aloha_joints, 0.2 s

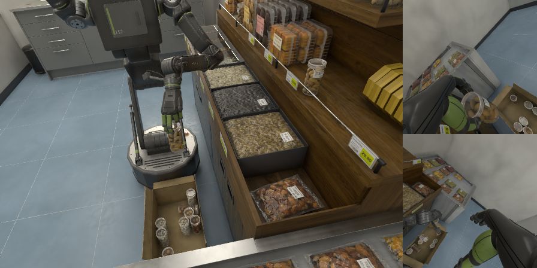R joints 145 15 -87 91 -72 97 -102, 361 14 1313, 0 0 -100, 100 0 0, 96, tips 15 -12 123, 21 106 124, 4 106 125, -13 107 122, -28 104 102. L joints 41 28 -44 98 28 -74 30, 557 125 850, 5 0 -100, -96 26 -5, 54, tips 14 -12 124, 24 -80 125, 6 -82 125, -10 -43 56, -22 -42 51. Torso joints 409. Camera 1291 162 1419, -75 8 -66, 17 98 -8
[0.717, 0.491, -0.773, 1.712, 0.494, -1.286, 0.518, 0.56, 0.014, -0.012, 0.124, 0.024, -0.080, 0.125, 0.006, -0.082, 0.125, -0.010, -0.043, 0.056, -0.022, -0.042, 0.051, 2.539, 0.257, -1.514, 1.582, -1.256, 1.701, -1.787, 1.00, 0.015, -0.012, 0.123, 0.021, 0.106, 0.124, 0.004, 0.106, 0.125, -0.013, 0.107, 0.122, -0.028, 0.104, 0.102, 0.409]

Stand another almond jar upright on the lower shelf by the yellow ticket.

[0.764, 0.569, -0.706, 1.721, 0.612, -1.315, 0.448, 0.40, 0.016, -0.039, 0.119, 0.023, -0.068, 0.124, 0.006, -0.066, 0.122, -0.011, -0.043, 0.056, -0.022, -0.042, 0.051, 2.539, 0.257, -1.514, 1.581, -1.256, 1.702, -1.787, 1.00, 0.015, -0.012, 0.123, 0.021, 0.106, 0.124, 0.004, 0.106, 0.125, -0.013, 0.107, 0.122, -0.028, 0.104, 0.102, 0.409]
